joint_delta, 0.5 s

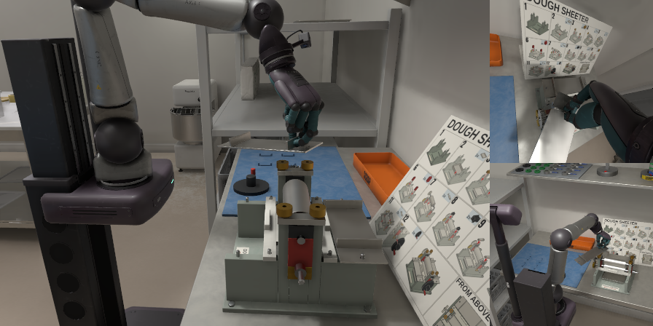R joints 73 12 65 97 -30 57 44, 490 -142 236, -12 12 -99, 73 -66 -17, 0, tips 14 37 125, 23 50 125, 6 53 124, -10 43 56, -22 42 51. Torso joints 575. Base. Camera 450 -843 439, -9 94 -34, 100 8 -2

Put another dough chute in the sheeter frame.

R557493436490499561615500t505519493i499497498m499495497r500500500l500500500
